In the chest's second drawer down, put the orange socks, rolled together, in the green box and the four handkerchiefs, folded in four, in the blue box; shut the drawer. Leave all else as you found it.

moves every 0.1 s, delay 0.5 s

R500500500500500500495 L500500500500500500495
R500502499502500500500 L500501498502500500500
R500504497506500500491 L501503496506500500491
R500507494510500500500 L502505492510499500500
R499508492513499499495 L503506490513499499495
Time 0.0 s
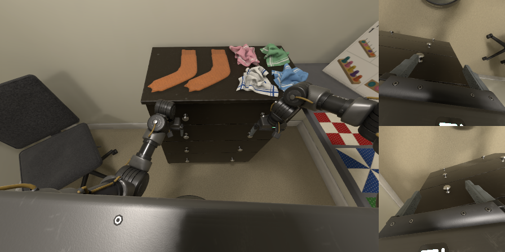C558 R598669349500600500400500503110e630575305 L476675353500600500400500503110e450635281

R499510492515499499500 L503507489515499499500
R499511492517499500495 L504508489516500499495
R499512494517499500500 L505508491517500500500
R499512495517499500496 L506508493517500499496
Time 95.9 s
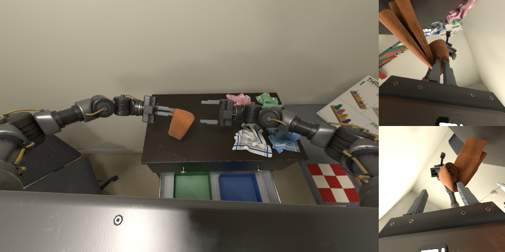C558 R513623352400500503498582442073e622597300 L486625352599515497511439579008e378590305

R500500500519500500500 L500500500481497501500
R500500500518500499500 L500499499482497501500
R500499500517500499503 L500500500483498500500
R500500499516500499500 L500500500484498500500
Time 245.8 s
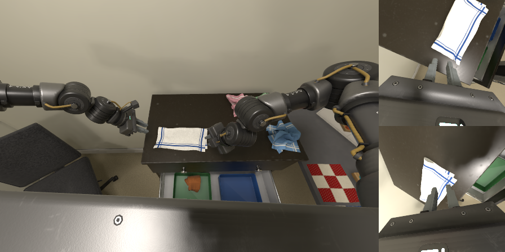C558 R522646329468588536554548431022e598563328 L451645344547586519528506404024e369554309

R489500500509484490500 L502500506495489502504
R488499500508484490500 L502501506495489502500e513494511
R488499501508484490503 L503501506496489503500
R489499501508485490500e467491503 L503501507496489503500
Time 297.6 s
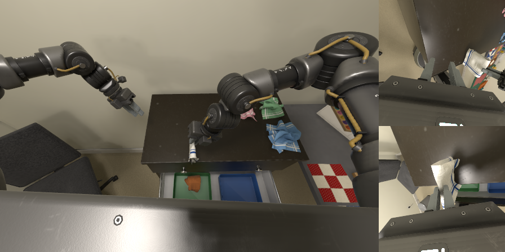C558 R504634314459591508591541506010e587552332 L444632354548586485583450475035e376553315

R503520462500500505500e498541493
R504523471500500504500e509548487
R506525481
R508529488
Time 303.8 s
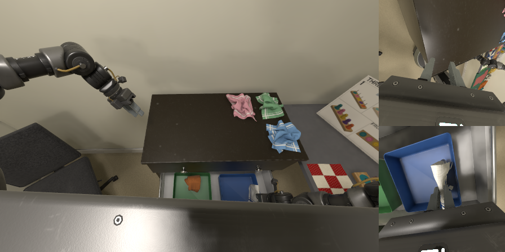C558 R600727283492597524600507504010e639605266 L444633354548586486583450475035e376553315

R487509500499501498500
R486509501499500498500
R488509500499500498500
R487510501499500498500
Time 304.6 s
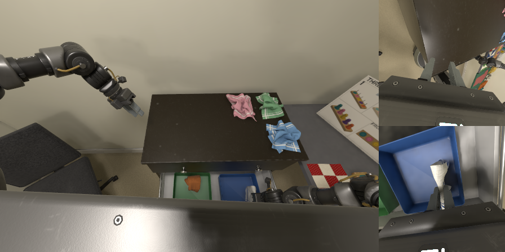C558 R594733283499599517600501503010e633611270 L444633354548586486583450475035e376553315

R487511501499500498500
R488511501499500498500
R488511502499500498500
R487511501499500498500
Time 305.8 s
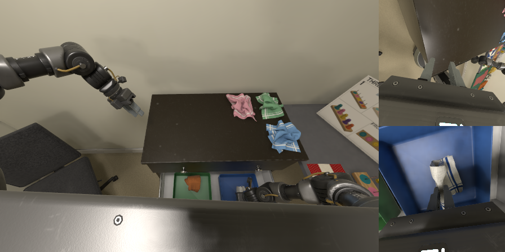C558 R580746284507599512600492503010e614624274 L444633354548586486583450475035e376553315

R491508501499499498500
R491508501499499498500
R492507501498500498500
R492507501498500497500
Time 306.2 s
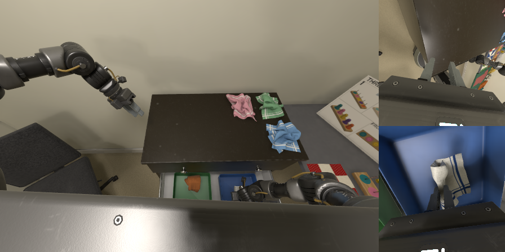C558 R575751285511599508599489504010e605628275 L444633354548586486583450475035e376553315

R492506501
R493506501499499498500
R495505501499499498500
R495504500
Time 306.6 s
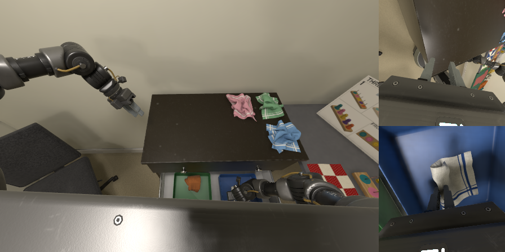C558 R572754285513599507599486506010e598631276 L444633354548586486583450475035e376553316

R498502500499500499500
hold
hold
hold
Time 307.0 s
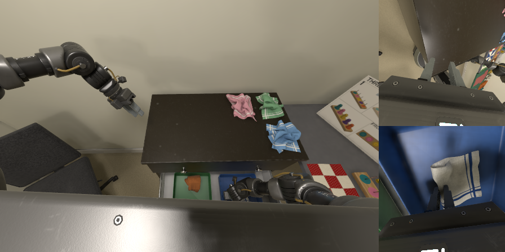C558 R569756286516599505598484507010e592633276 L444633354548586485583450475035e376553315

R500500500500500500518
hold
hold
hold
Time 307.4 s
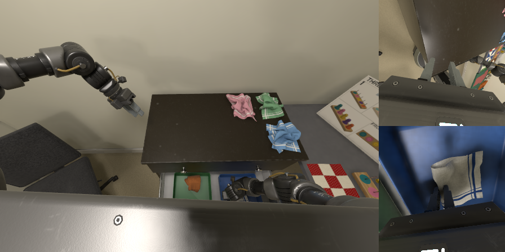C558 R568757286517598504598482507010e590634276 L444633354548586485583450475035e376553315

hold
hold
R498498500
R496496500
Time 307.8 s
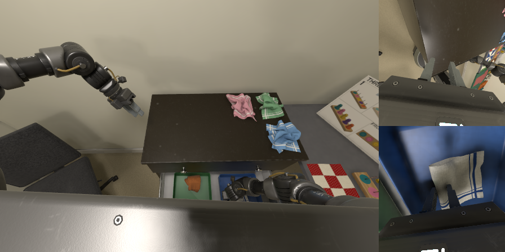C558 R568757286517598504598482507028e590634276 L444633354548586486583450475035e376553315

R494495500
R494494500
R494491501501500501500
R494489500501500502500
R495485499502501504500
R494481499503501507500
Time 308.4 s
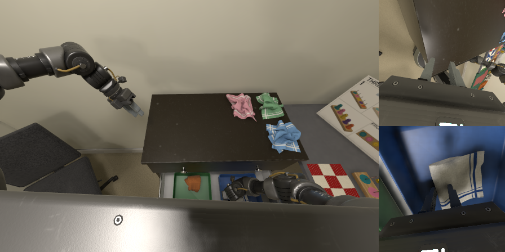C558 R567756286517598504598483507028e591633276 L444633354548586485583450475035e376553315

R493476499503501509500
R491471498503501511503e533483504
R489464498503501512500
R487458497504500513504
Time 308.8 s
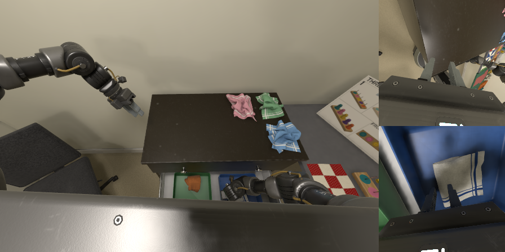C558 R564752286515599505599485506028e595632277 L444633354548586485583450475035e376553315

R485456497504500513500
R484456497503500513500
R486461498503500512500
R489469499503499510500
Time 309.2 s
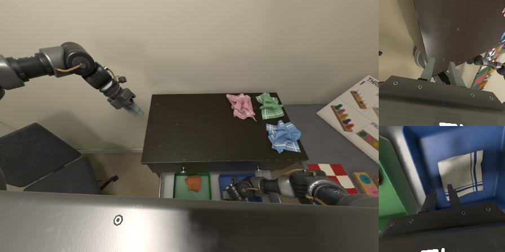C558 R561740285501600510600499505031e608625278 L444633354548586485583450475035e376553315

R494482499502500506503
hold
R499499500
R500500500
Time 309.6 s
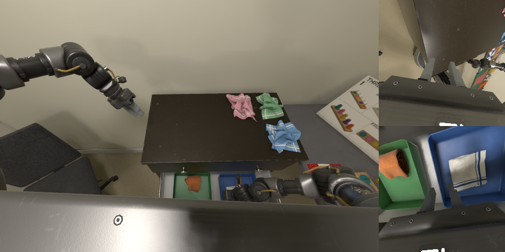C558 R555723284484598514599515505032e621617277 L444633354548586485583450475035e376553316

hold
R504497499
R510490498500502502500
R518482497500504504500
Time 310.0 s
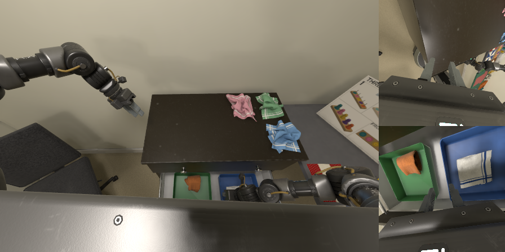C558 R554718284479597516598520505035e624615276 L444633354548586485583450475035e376553315

R523477497501505505500
R527473496501506506500
R530470496501507506500
R532468496501507507500
R534467497501507507500
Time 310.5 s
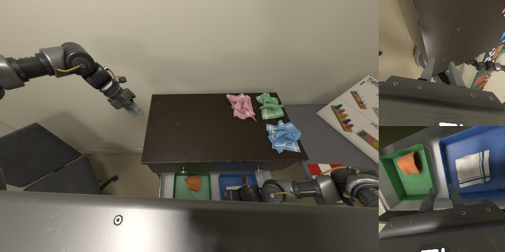C558 R557715283477596516597523503035e629612274 L444633354548586485583450475035e376553315

R534467498501507506500
R534467499501508505500
R534467500502507504500
R535467501502507504500
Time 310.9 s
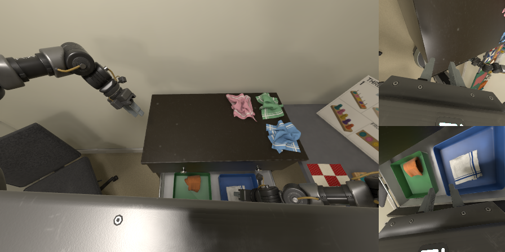C558 R569703282471594520595531494035e643600266 L444633354548586485583450475035e376553315

R536466502501507503500
R538466503501507503500
R539466504501507503500
R538466505501507503500
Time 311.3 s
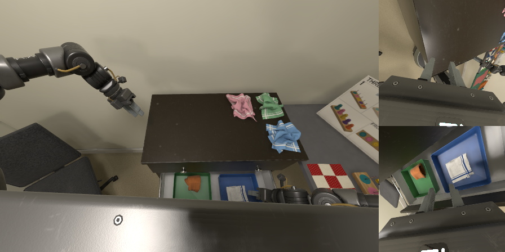C558 R584688281466591525591538485035e654584256 L444633354548586485583450475035e376553315

R536467506501508503500
R534468507501509503500
R532471510498508503500
R531472514492506502500
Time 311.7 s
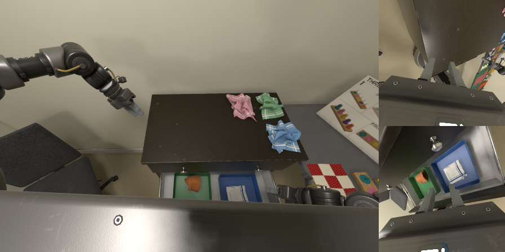C558 R599675283465589529587542476035e660567246 L444633354548586485583450475035e376553315

R531473520487505500500
R531473526484505499500
R529476531482505499500
R527479534481506499500
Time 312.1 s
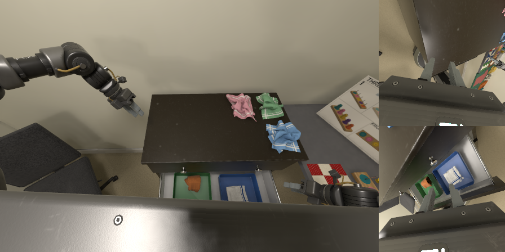C558 R613662286465588532583545466035e662552236 L444633354548586486583450475035e376553316

R522485535483507498500
R517492535486509496500
R513501535491511493500
R511506537495514489500e494514538
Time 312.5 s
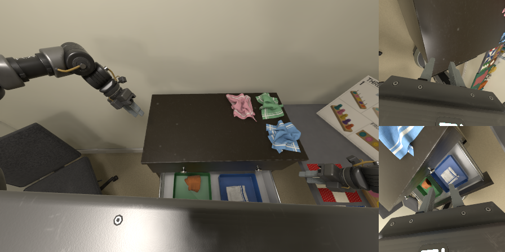C558 R624652296467593515580536452035e662549237 L444633354548586486583450475035e376553316

R510510536497515488500e492514538
R509511535498515488500e491513535
R507515528499512490500
R505517522500508491500
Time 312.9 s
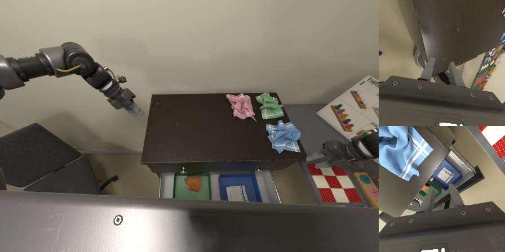C558 R631649310474597503574522436035e661557251 L444633354548586486583450475035e376553315

R503519515499505493500
R501521510499502494500
R500518506
hold
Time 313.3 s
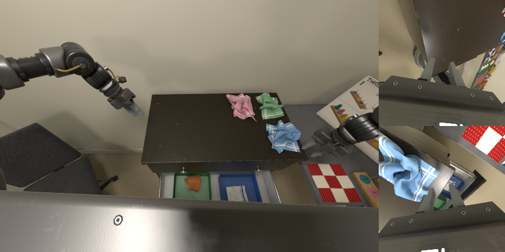C558 R634653322488599504564511424035e658562265 L444633354548586486583450475035e376553315

hold
hold
hold
R500500500
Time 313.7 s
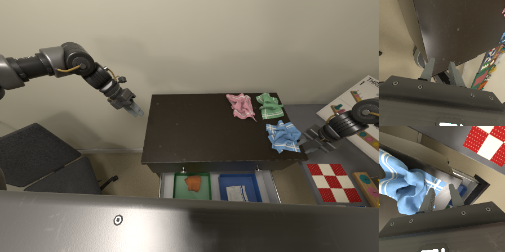C558 R635661327496600503561505421035e655567271 L444633354548586485583450475035e376553315

R500503500
R500508500
R500511500
R500510500
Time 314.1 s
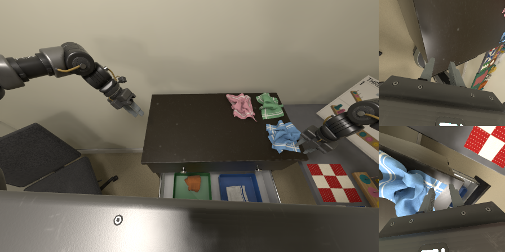C558 R635662327496600504561505421035e655568272 L444633354548586486583450475035e376553316

R500507500
R500504500
R499502500
hold
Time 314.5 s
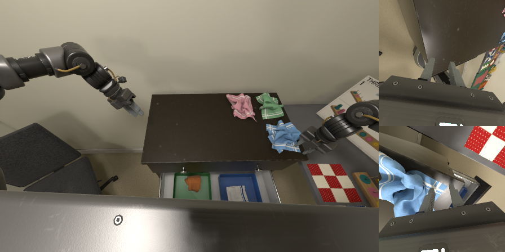C558 R635664327496600504561505421035e654569272 L444633354548586485583450475035e376553315

R500501500500500500465
hold
hold
hold
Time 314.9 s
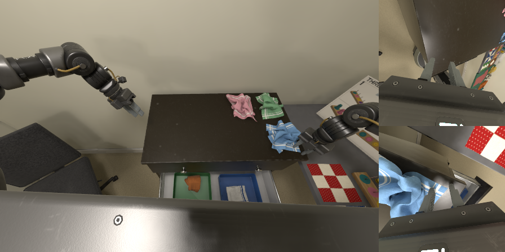C558 R635666327497600504561505421035e654570273 L444633354548586486583450475035e376553316

hold
hold
hold
hold
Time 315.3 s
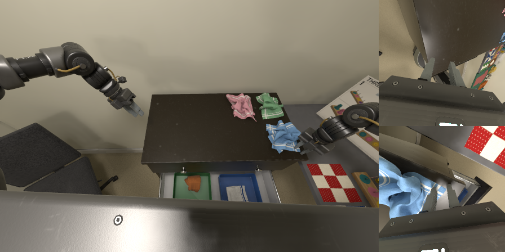C558 R635666327497600504561505421010e654570273 L444633354548586486583450475035e376553316

R499495501
R497489502499500501500
R496483504499500502500
R495480504498500502500
R495476505498500503500
R494473505498500503500
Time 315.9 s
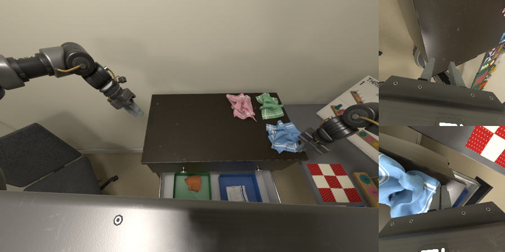C558 R635665327497600504561505421002e654570272 L444633354548586486583450475035e376553316

R494471506498500504500e500485507
R493469507497501504500e499480510
R492464508497503504500e499475511
R489459508497504504500e499475513
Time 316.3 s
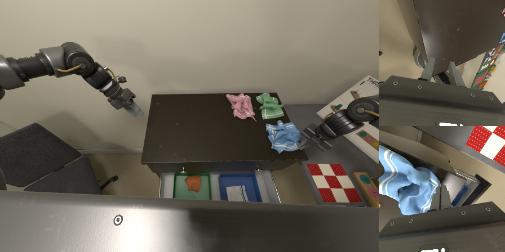C558 R633658329494600502561505421002e654567274 L444633354548586485583450475035e376553315

R487453510496505505500e496471511
R486450510496506506500e495468513 Le500498500
R484448510495506507500e493465514
R482450508495507507500e493466512
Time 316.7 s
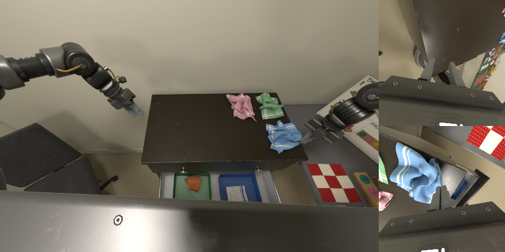C558 R630643332488599498559506419002e654560277 L444633354548586485583450475035e376553315

R480452508496507506500e493466509
R478455506497507504500e492467508
R474456505497508503500e491466507
R469456505497509503500e489464507
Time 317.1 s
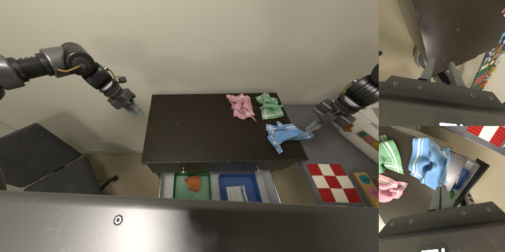C558 R624624336479598494552506415002e652547281 L444633354548586485583450475035e376553316

R465457505497509503500e487462506
R461459505497508503500e485462506
R459462505497508503500e483462506
R458468504497509502500e483468506
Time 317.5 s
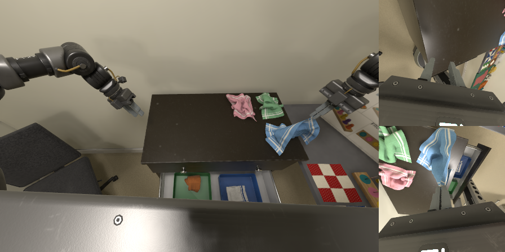C558 R616607338474596493543505410002e649534284 L444633354548586485583450475035e376553315

R458476503497508502500e486480508
R458483502498508501500e488489510
R457490502499507500500
R456495502500507497500
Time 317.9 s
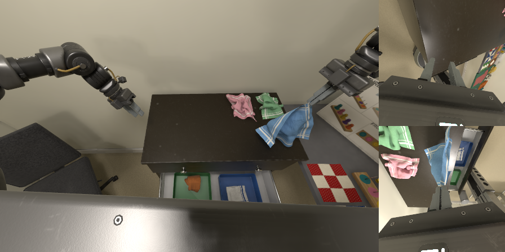C558 R602591340470595492532502405002e644519287 L444633354548586485583450475035e376553315

R454497502501506496500
R450497503501506495500
R449497502501506496500e469488525
R449497502500506496500e466487525
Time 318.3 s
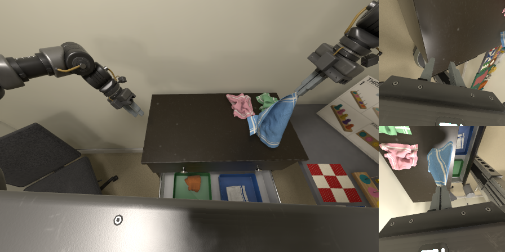C558 R585583341469595493521500402002e638512291 L444633354548586486583450475035e376553316

R450497502501505496500e464487524
R452498502501505496500e462490524
R455499501501505497500e463491521
R460499501500504497500
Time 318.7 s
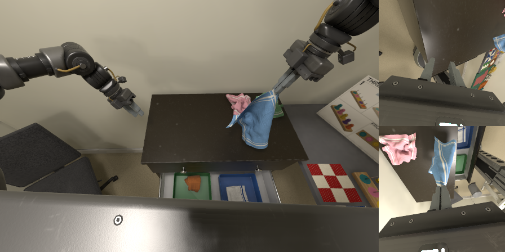C558 R566582341474597496513500401002e628509300 L444633354548586485583450475035e376553315

R467499501500504498500
R474498501500503498500
R485499500
hold
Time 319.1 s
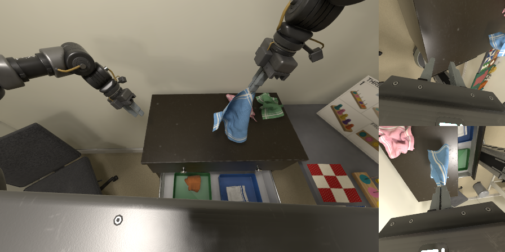C558 R546582342480598499506500400002e613504309 L444633354548586485583450475035e376553315

hold
hold
hold
hold
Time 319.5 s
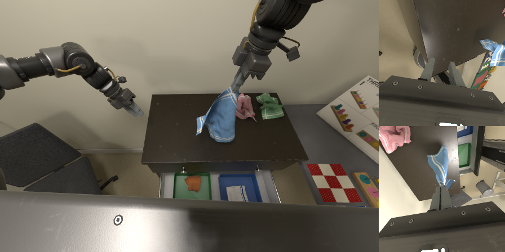C558 R536581342483599500502500400002e603502313 L444633354548586485583450475035e376553315

hold
R500499500
hold
hold
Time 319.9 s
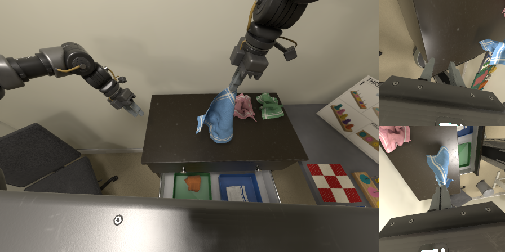C558 R535581342482598500502500400002e602502314 L444633354548586486583450475035e376553315

hold
hold
hold
hold
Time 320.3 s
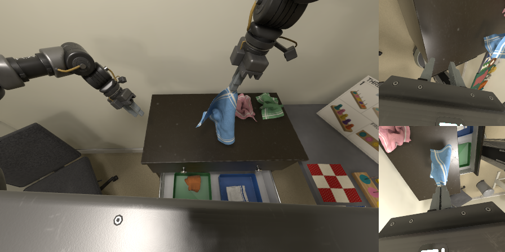C558 R535581342483598500503500400002e603502314 L444633354548586485583450475035e376553315

hold
hold
hold
hold
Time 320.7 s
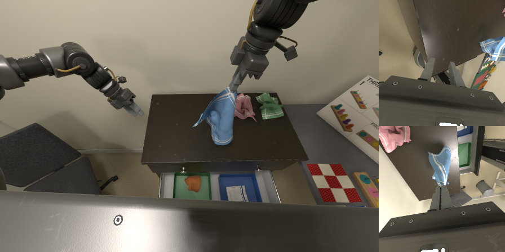C558 R535581342482598500503500400002e603502313 L444633354548586485583450475035e376553315

hold
hold
hold
hold
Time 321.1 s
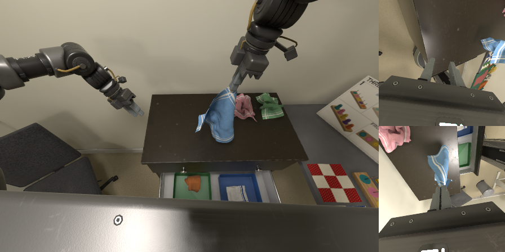C558 R535581342483598500503500400002e603502314 L444633354548586485583450475035e376553315

hold
hold
hold
hold
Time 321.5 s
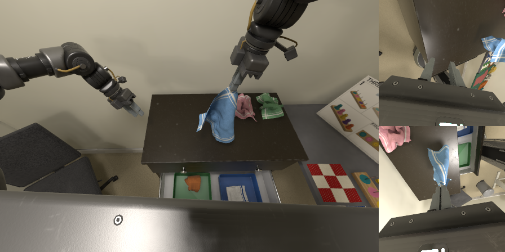C558 R536581342483598500503500400002e603502313 L444633354548586485583450475035e376553315

hold
hold
hold
hold
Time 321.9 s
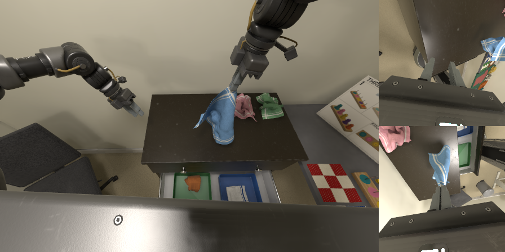C558 R535581342483598500503500400002e603502314 L444633354548586485583450475035e376553315

hold
hold
hold
hold
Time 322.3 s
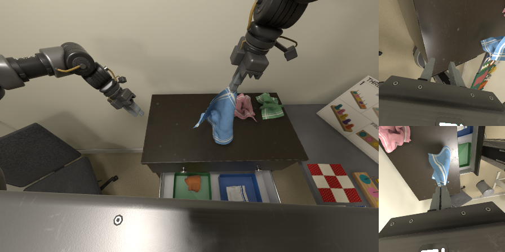C558 R535581342483598500503500400002e603502314 L444633354548586485583450475035e376553315

hold
hold
hold
hold
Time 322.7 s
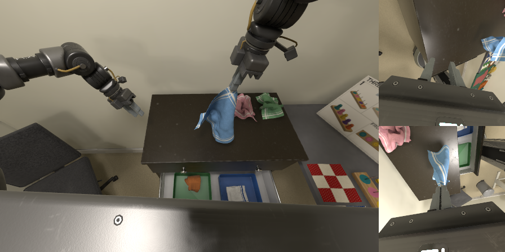C558 R535581342483598500503500400002e603502314 L444633354548586485583450475035e376553315

hold
hold
hold
hold
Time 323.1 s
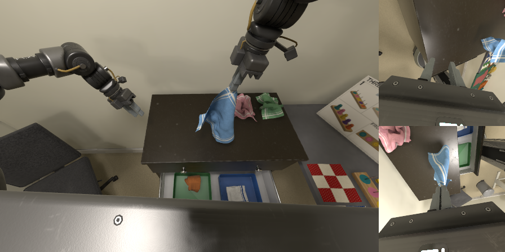C558 R535581342483598500503500400002e603502314 L444633354548586485583450475035e376553315

hold
hold
hold
hold
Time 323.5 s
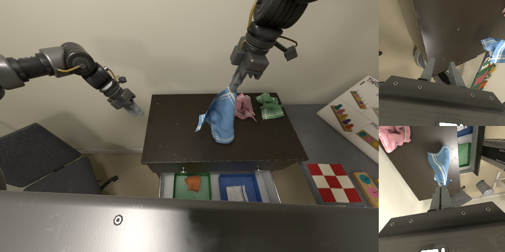C558 R535581342483598500503500400002e603502314 L444633354548586485583450475035e376553315

hold
hold
hold
hold
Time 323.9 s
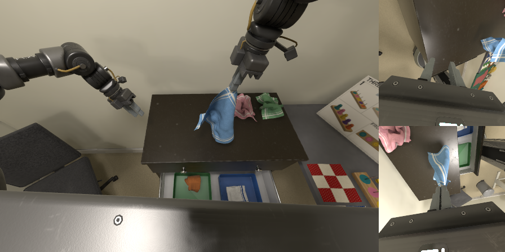C558 R535581342483598500503500400002e603502314 L444633354548586485583450475035e376553315

hold
R500500500500502500500 L503500500503500499500
R500499499500503500500 L506500499506501498500
R500499499500503500500 L508500498508502497500
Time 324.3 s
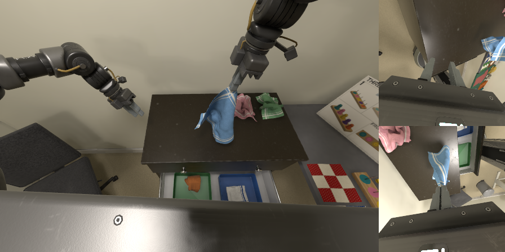C558 R535581342483598500503500400002e603502314 L444633354548586485583450475035e376553315

R500498498500503500500 L509499499509502497500
R500498498500504499500 L511499499511502497500
R500498499500505499500 L513500499512503497497
R500499499500505500500 L513500498513503496500
R500499499500505500500 L514499498514503495500
R500498498500506500500 L515499498515503495500
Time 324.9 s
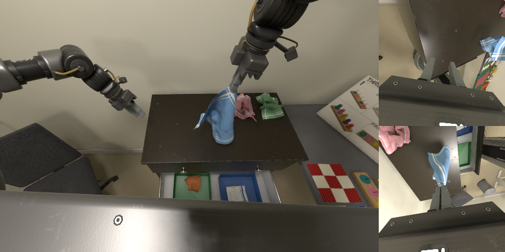C558 R536581342483598500499500400002e603502313 L447633354550586492581450470035e373554313

R500497498500506500500 L516499498515503495500
R500498498500506500500 L516499498516504495500
R500498498500506500500 L517499498517504495500
R500498498500507499500 L518499497517504495500
